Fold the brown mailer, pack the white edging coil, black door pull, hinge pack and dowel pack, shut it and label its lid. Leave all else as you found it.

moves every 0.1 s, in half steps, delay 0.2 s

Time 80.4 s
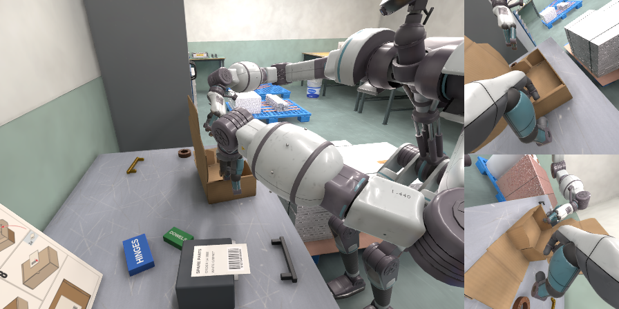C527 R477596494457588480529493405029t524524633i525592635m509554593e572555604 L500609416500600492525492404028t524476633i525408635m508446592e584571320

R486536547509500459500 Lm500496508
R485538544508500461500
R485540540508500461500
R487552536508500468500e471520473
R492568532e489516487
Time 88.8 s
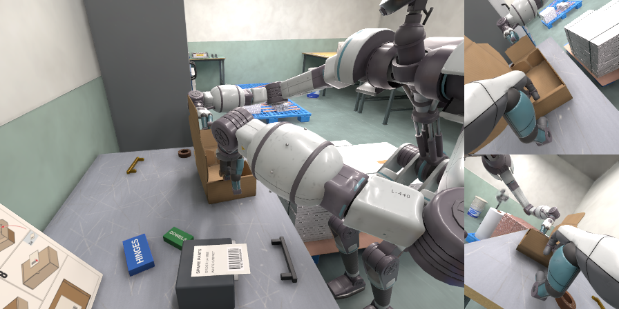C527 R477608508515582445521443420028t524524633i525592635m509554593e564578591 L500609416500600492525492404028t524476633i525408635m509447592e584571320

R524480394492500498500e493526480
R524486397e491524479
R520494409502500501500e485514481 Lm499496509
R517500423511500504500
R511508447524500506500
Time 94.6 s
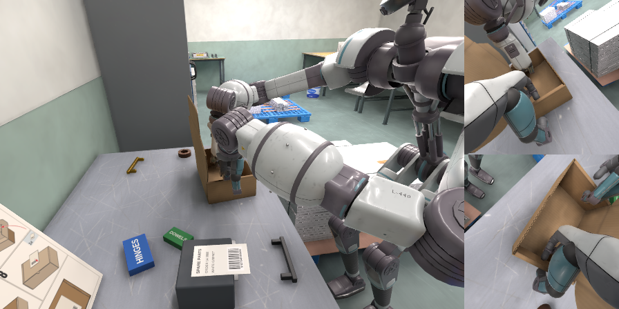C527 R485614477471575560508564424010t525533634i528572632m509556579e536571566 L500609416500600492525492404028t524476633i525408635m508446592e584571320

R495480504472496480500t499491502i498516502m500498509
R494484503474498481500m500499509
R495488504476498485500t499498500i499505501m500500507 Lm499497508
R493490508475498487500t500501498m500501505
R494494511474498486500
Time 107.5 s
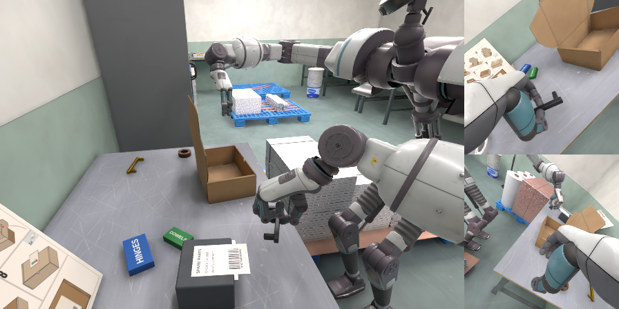C527 R496580528500600500517500402061t521517653i530599654m506599654e581526612 L527607370500600500599500488000t524457633i528431635m508444578e636565290

L455484594502542501500
L455484594502540501500
L455482594500540500500e407500545
L455482594500540500500e407496549
L454482593502540501500e408494557
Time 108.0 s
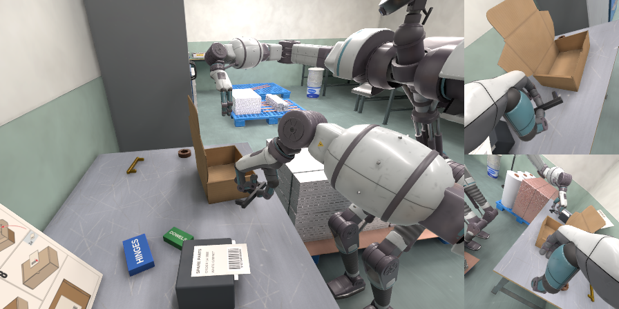C527 R496580528500600501517501402061t521517653i530599654m506599654e581526612 L516603394500600500589500454000t524457633i528431635m508444578e613568299

L455484594502540501500
L455484594502542501500
L455484594502542501500
L457492586502538501500
L463504576500534500500
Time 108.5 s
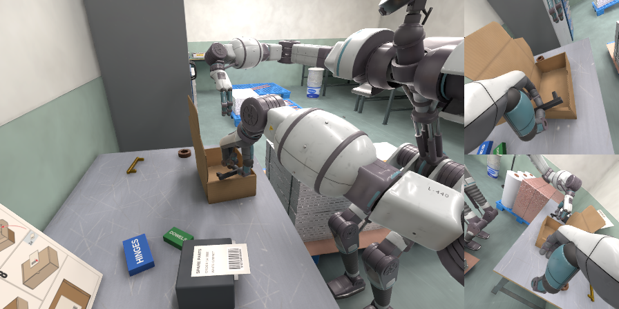C527 R496580528500600501517501402061t521517653i530599654m506599654e581526612 L504598418500600500567500425000t524457633i528431635m508444578e589568314

L475534555500526500500e460510549
L485564531
L495588509
L502594501
L501580498
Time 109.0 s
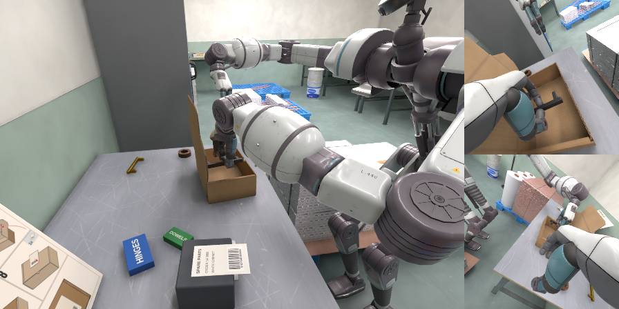C527 R496580528500600500517500402061t521517653i530599654m506599654e581526612 L495603437500600500541500409000t524457633i528431635m508444578e576569328

L500558500
L500540500
L500528500
L500520500
L500508500
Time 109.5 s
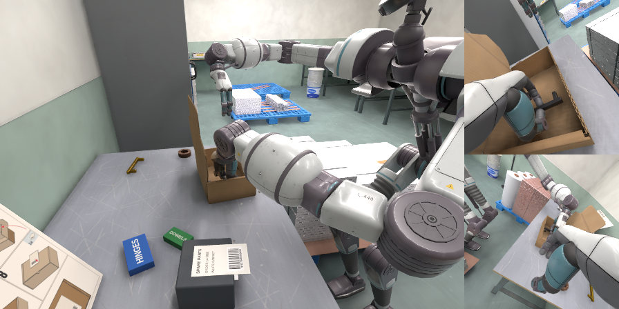C527 R496580528500600500517500402061t521517653i530599654m506599654e581526612 L495621437500600500542500409000t524457633i528431635m508444578e579579330

hold
hold
Lt501495498i500505497
Lt500499500i500501500
Lt500501500i500499500
hold
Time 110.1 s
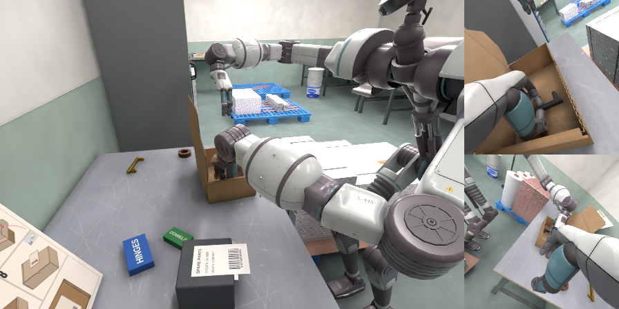C527 R496580528500600500517500402061t521517653i530599654m506599654e581526612 L495623438500600501542501409000t524457633i528432635m508444578e580580330

Lt500501499i500499500
Li500498500
Lt501505500i500494500m500500501
Lt501509500i499487500m500501506
Lt501507501i498486501m500500507
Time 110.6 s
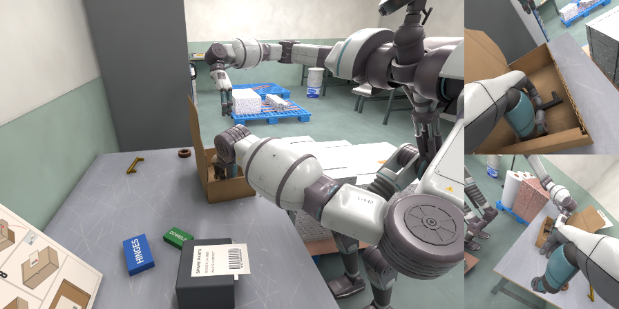C527 R496580528500600500517500402061t521517653i530599654m506599654e581526612 L495623437500600500542500409003t524460633i528430634m508444578e580580330

Lt500502501i498488501m500500507
Li498495501m500501510
Lt500499499i500501500m500501507
L500502500t500496498i500507499m500501502
Lt501492497i502511497m500500496
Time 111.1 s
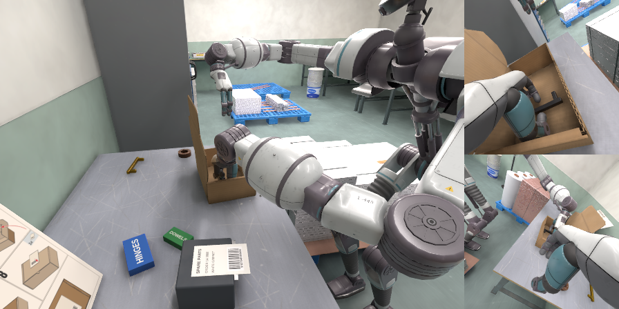C527 R496580528500600500517500402061t521517653i530599654m506599654e581526612 L495623437500600500542500409015t524466634i526415635m508446590e580580330

L500490500t501491497i502510497e497488496
L500472500m500500496e492478493
L500442500t499506502i498494503m500500505
L500418500t499508503
L500394496500496500500
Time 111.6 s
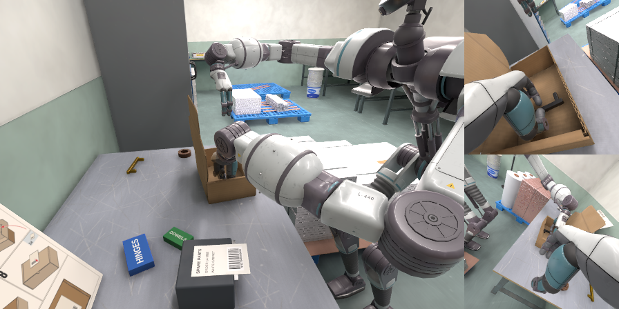C527 R496580528500600500517500402061t521517653i530599654m506599654e581526612 L495620438500600500542500409000t525457630i528427632m508446587e579578330

L509390491500492500500
L518390480500482500500i500499500e499444472
L528394470500472500500e509442462
L533396461501464498500e520446454
L536400458501462498500e521448457
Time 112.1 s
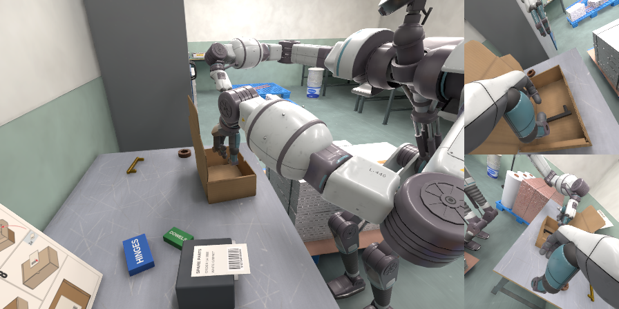C527 R496580528500600500517500402061t521517653i530599654m506599654e581526612 L497597436499600500548500412012t524465633i526419635m508446593e577567326

L536398458500460500500
L537398461498460499500
L535400460499460497500
L533402461501462498500
L527412460500462500500
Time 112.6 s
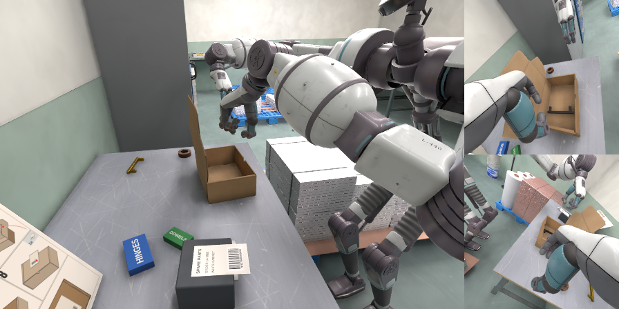C527 R496580528500600500517500401061t521517653i530599654m506599654e581526612 L507568424499600500576501435012t524465633i526419635m508446593e582553315

L518426459498462499500e510442482
L500448454498462499500e511452483
L482468449498464499500
L463496443498466499500
L442524439500468500500
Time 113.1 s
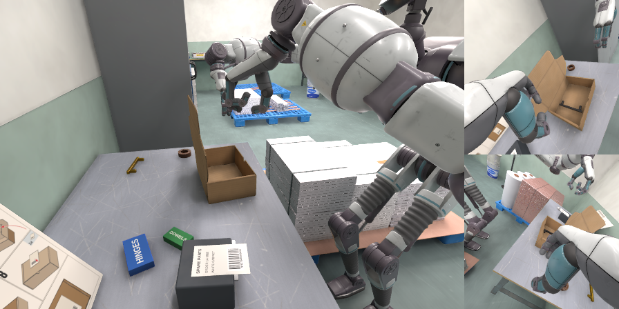C527 R496580528500600500517500402061t521517653i530599654m506599654e581526612 L511549414499600500594501465012t524465633i526419635m508446593e585540310

L426550439500470500500
L420564442500472500500e501524503
L420566447498474499500
L420566450497476501500
L420568450499476502500
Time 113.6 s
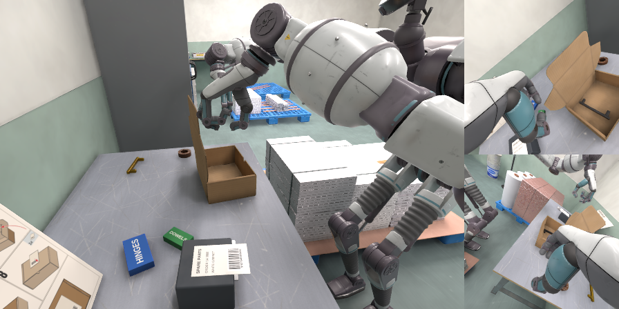C527 R496580528500600500517500402061t521517653i530599654m506599654e581526612 L495558399501600501600500491012t524465633i526419635m508446593e587542309

L420568450498476504500
L421570448499476502500e487524516
L419568449499476502500e483520518
L420566447499476502500e481520522
L420568450498476504500e478524527
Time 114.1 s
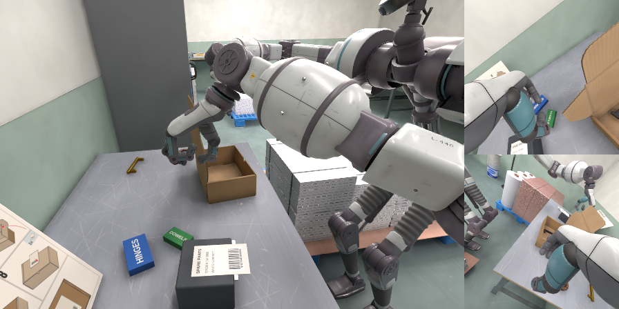C527 R496580528500600500517500402061t521517653i530599654m506599654e581526612 L475575385501600501599499513012t524465633i526419635m508446593e584549312

L420568450498476504500e477524529
L420568450499476502500e472524535
L420566450499476502500e467522539
L422564451499478502500e469518540
L433558459498480504500
